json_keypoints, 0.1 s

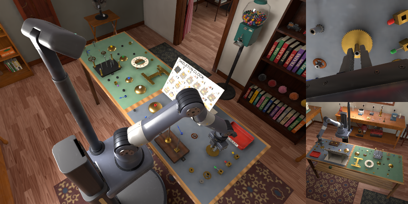R 511 -231 55, -1 0 -100, -18 -98 0, 16. Base. Camera -86 -423 1099, 38 52 -77, 80 -60 -1
{"arm": {"points": [511.9, -230.8, 174.9, 514.5, -212.7, 54.9, 507.8, -248.6, 54.9]}, "base": [0.0, 0.0, 0.000]}

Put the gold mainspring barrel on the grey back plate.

{"arm": {"points": [512.8, -230.8, 174.4, 514.3, -217.7, 54.4, 509.5, -243.6, 54.4]}, "base": [-0.1, 0.0, 0.000]}
